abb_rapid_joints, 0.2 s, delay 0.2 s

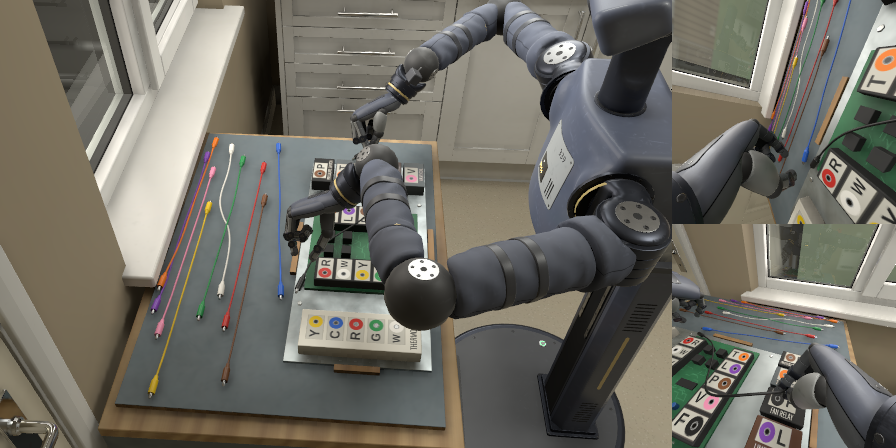R joints 59 77 -65 133 62 -46 73, 455 -187 102, 0 54 -84, 100 -1 -1, 0, tips 3 45 122, 19 38 121, 6 45 63, -10 43 56, -22 42 50. L joints 94 28 -98 110 46 -90 57, 559 108 104, 15 47 -87, -95 30 0, 10, tips 15 -29 124, 15 -65 126, 6 -44 74, -10 -41 66, -21 -39 60. Torso joints 630. Base. Camera 445 889 977, 5 -70 -71, -100 -8 1
T_ROB_R: MoveAbsJ [58.8,77.2,-64.9,132.7,62.1,-46.3,73.5], vmax, fine, tool0;
T_ROB_R: g_MoveTo 0.0;
T_ROB_R: Set_thumb [3.4,45.3,122.5];
T_ROB_R: Set_index [18.9,38.5,120.9];
T_ROB_R: Set_middle [6.4,44.9,62.9];
T_ROB_R: Set_ring [-10.2,42.8,55.6];
T_ROB_R: Set_little [-22.0,41.8,50.5];
T_ROB_L: MoveAbsJ [94.3,28.1,-98.2,110.1,46.2,-90.1,57.0], vmax, fine, tool0;
T_ROB_L: g_MoveTo 10.4;
T_ROB_L: Set_thumb [15.0,-29.1,124.1];
T_ROB_L: Set_index [15.2,-65.3,125.9];
T_ROB_L: Set_middle [6.4,-43.8,74.1];
T_ROB_L: Set_ring [-9.6,-40.6,65.7];
T_ROB_L: Set_little [-21.0,-39.3,59.7];
Set_torso [629.6];
Set_base [0.0,0.0,0.0];

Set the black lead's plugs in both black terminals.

T_ROB_R: MoveAbsJ [58.7,77.2,-65.0,132.7,62.2,-46.3,73.4], vmax, fine, tool0;
T_ROB_R: Set_thumb [16.3,56.9,119.8];
T_ROB_R: Set_index [19.7,35.0,119.5];
T_ROB_R: Set_middle [6.4,44.7,62.6];
T_ROB_R: Set_ring [-10.3,43.0,55.4];
T_ROB_R: Set_little [-21.8,41.9,51.3];
T_ROB_L: MoveAbsJ [93.4,27.6,-100.1,109.0,43.5,-89.5,56.1], vmax, fine, tool0;
T_ROB_L: g_MoveTo 9.7;
T_ROB_L: Set_thumb [14.9,-30.1,124.1];
T_ROB_L: Set_index [15.0,-65.4,125.9];
T_ROB_L: Set_middle [6.3,-43.4,73.6];
T_ROB_L: Set_ring [-9.6,-40.6,65.4];
T_ROB_L: Set_little [-20.8,-39.3,59.9];
